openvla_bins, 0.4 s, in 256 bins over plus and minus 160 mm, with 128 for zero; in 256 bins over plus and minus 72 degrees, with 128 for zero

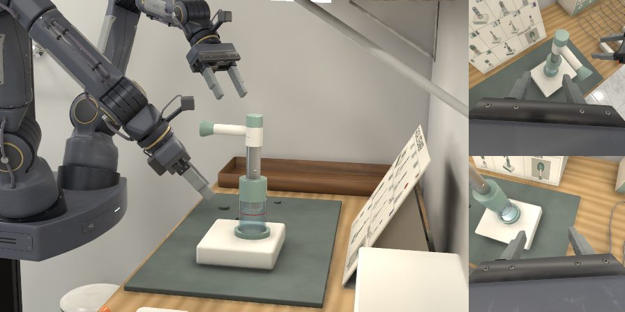R -57 60 1383, 65 71 27, 18 21 -96, 74. L -9 -142 1611, 41 84 -35, -78 12 -61, 56. Base. Camera 1343, 1 -98 -21

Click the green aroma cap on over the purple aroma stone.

128 128 128 128 128 128 172 126 126 138 128 128 128 129 128 128 128
